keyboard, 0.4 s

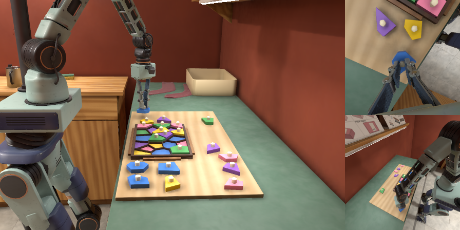R -124 400 1319, 0 100 0, -69 0 -73, 14. Base. Camera 477, 1 32 95, 100 -2 0

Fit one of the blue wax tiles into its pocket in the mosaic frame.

> d18 r30 s74 q23 x5
